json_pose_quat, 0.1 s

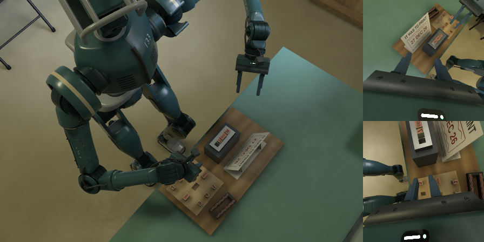R 419 -69 105, 1 59 -81, 100 0 1, 26. L 419 224 234, 32 -56 -77, -87 -50 0, 60. Base. Camera 723 -353 1352, -33 27 -90, 75 66 -7
{"right": {"position": [0.419, -0.069, 0.105], "rotation": [0.214, -0.671, -0.674, -0.223], "gripper": 0.026}, "left": {"position": [0.419, 0.224, 0.234], "rotation": [0.170, 0.812, -0.472, 0.297], "gripper": 0.060}, "base": [0.000, 0.000, 0.000]}

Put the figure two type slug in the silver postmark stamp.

{"right": {"position": [0.413, -0.122, 0.088], "rotation": [0.218, -0.670, -0.674, -0.221]}, "left": {"position": [0.419, 0.224, 0.233]}}
